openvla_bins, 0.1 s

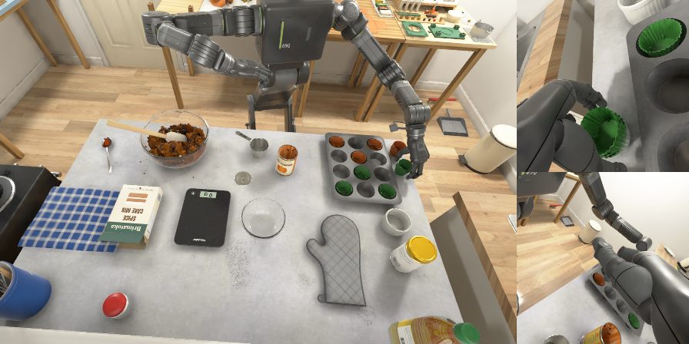R -23 -294 893, 20 49 85, 91 -41 2, 0, tips 64 96 80, 23 81 105, 5 84 111, -13 78 106, -32 68 91. L 598 -18 1059, -4 57 82, -29 -79 54, 76, tips 15 -1 124, 24 -92 126, 6 -92 126, -10 -40 66, -21 -39 59. Base. Camera 865, 4 -57 -82

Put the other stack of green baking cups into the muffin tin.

128 128 128 128 128 128 0 128 128 128 128 128 128 128 128 128 128 128 128 128 128 128 128 128 128 128 128 128 196 128 125 128 128 130 128 128 130 128 128 128 128 128 128 128 128 128 128
